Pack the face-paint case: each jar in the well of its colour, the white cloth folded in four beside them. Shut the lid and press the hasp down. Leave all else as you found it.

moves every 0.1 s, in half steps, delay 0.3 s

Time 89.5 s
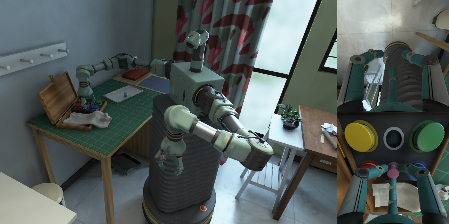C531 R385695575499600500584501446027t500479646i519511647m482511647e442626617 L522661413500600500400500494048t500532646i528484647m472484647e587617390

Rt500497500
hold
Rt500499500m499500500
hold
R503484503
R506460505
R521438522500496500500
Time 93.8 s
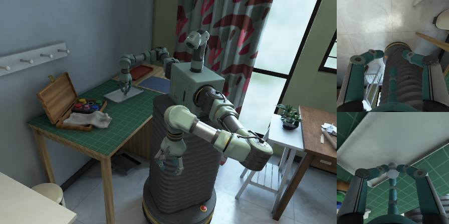C531 R439690636500600500598500479023t500480646i516509647m483510647e502623667 L522661413500600500400500494048t500532646i528484647m472484647e587617390

R381490402500458500500i486493493m514491493
R381496399500458500500e366494418 Le500500500
R381496399500458500500e370492408
R381496399500458503500e377488397 Le500498500
R383498400500458503500
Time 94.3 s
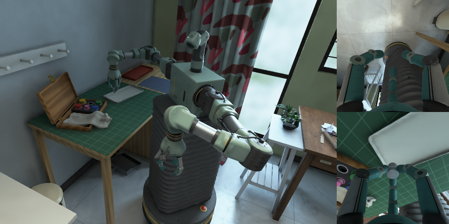C531 R420681621500600500600500501022t500481646i516509646m483510646e480621658 L522661413500600500400500494048t500532646i528484647m472484647e587617390

R386504403500460503500t500512495i484492492m516490491
R394514411500462503500t500514493i483491490m518489489
R421532432500472500500t500512495i485492492m516490491
R452546458501482501500t500511495m515491492
R478540480t500513494i484491491m517490491
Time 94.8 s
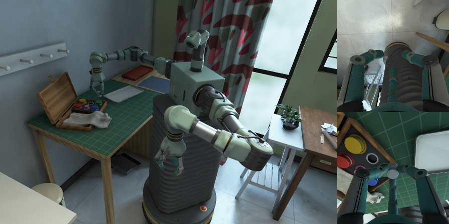C531 R397681602500600500596500529022t500481646i516509646m483510646e456620639 L522661413500600500400500495048t500532646i528484647m472484647e587617390

R494524495500496503500
Rt500511495i487493493m514491492
R501500501
hold
hold
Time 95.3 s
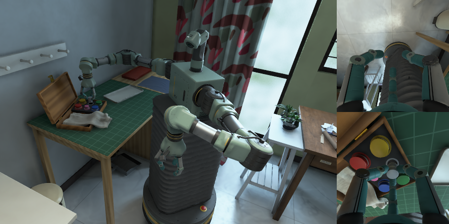C531 R386688593500600501591499541022t500481646i516509646m483510646e447622627 L522661413500600500400500494048t500532646i528484647m472484647e587617390

hold
R500506500
R499514499499500499500
R499524499
R500526500
R500526500
R501524501
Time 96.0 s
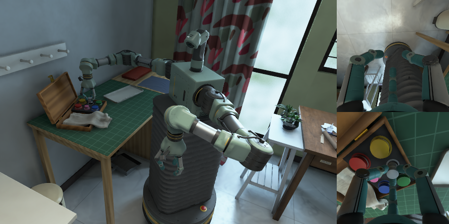C531 R386689593500600501591500542022t500481646i516509646m483510646e447623627 L522661413500600500400500494048t500532646i528484647m472484647e587617390

R501518501i486492493m515491492
hold
hold
Rt500513494i484491491m517489490
hold
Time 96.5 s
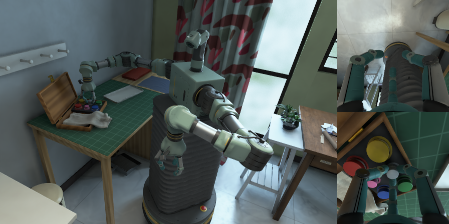C531 R386694593501600500591499542022t500481646i516509646m483510646e447626626 L522661413500600500400500494048t500532646i528484647m472484647e587617390

hold
Rt500506497i492495496m509494496
Rt500499500i500500501m500500501
Rt500498500i501501500m499501500
Rt500497500i502501500m498501500
Rt500497500i503502499m497502499
Rt500493500i508505499m493504499
Ri508504500
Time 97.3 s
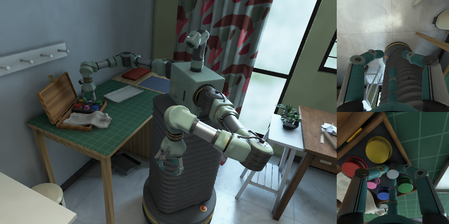C531 R386695593500600500591500542026t500479646i517510647m481511647e447626626 L522661413500600500400500494048t500532646i528484647m472484647e587617390

R503498500t500495500m495503500
hold
hold
hold
hold
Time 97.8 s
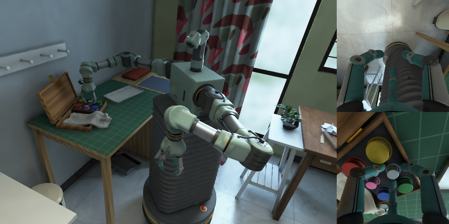C531 R386695593500600500591500542042t500471646i525514646m474515646e447626626 L522661413500600500400500494048t500532646i528484647m472484647e587617390

R503486500
R506464497499502501500
R518442481499506501500
R539430457499512504500
R562436432500518506500
R581452415500524506500
R592468403500528506500
R596478398499530507500
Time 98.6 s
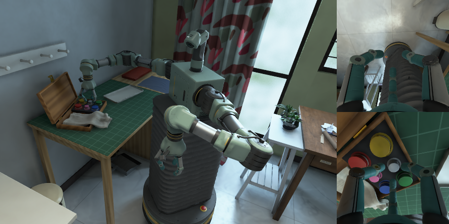C531 R387689590500600499592501539043t500471646i525514646m474515646e448623628 L522661413500600500400500494048t500532646i528484647m472484647e587617390

R598482397499530507500
R599482395499530507500
R599482395497532506500
R599482395496532507500
R598484397496530507500
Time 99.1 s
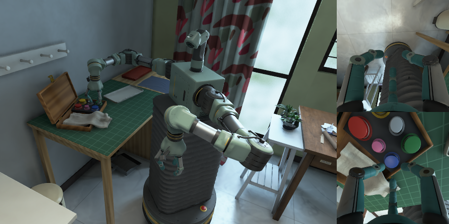C531 R403682572495600500597505523043t500471646i525514646m474515646e448622629 L522661413500600500400500494048t500532646i528484647m472484647e587617390

R595490400496530507500e465506432
R577504416497524506500e468508435
R554526441497518503500
R530534468
hold
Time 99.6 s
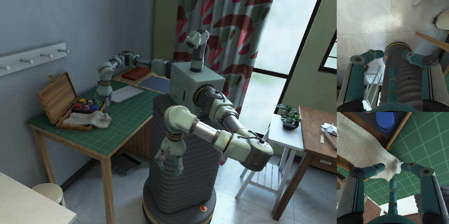C531 R422679552489599500599511503043t500471646i525514646m474515646e443623620 L522661412500600500400500494048t500532646i528484647m472484647e587617390

hold
hold
R501500501
hold
hold
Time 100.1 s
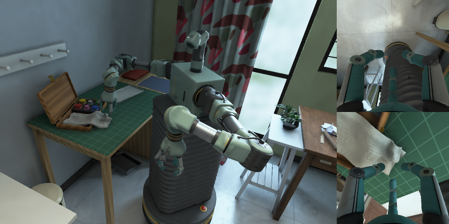C531 R428684544488599500599512495043t500471646i525514646m474515646e440626614 L522661412500600500400500494048t500532646i528484647m472484647e587617390

R500516500t500491500i507504500m493504500
R500536500
R501556499501498501500
R501564499501496501500i503502500
R500564497
R500558500
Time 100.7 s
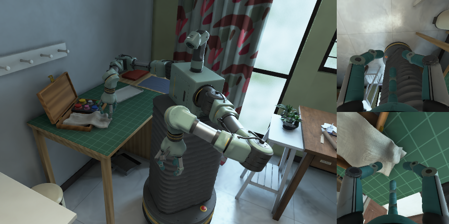C531 R428687544488599500599512495056t500464646i531517646m469518646e440627614 L522661412500600500400500494048t500532646i528484647m472484647e587617390

R500550500
R501542501
R501528501
hold
Rt500500501
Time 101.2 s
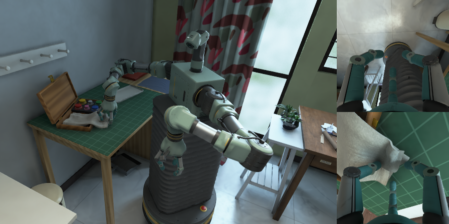C531 R428699543488599501599512497059t500462646i532519646m467519646e441634613 L522661412500600500400500494048t500532646i528484647m472484647e587617390

Rt500502500i497498500m503498500
Rt500506499i492496499m508496499
Rt500510498i487493497m512493497
Rt500508498i489494498m511494498
Rt500506499i494497499m506497499
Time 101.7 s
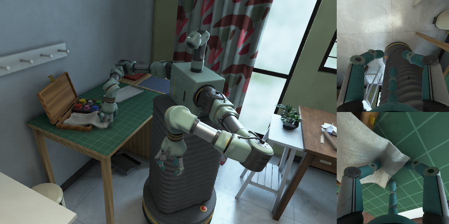C531 R428701543488599501599512497059t500462647i533518646m468518646e441636612 L522661412500600500400500494048t500532646i528484647m472484647e587617390

Rt500505500
R504502504t500513497i490495497m509495497
R500502503t500523492i479488489m521488489
R497502503t500529487i473484483m527484483
R494502503t500525489i478487486m522487486
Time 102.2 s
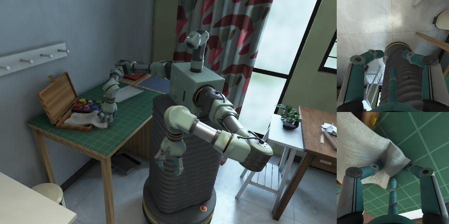C531 R428701543487599500599513497040t500467646i522512644m478513644e441636612 L522661412500600500400500494048t500532646i528484647m472484647e587617390

R494500503t500518492i484491491m516491491
R494500503
R492500503t500518492i483490490m518490490
R492502503t500519491i482489488m520489488
R492502503t500520490i480488486m521488486
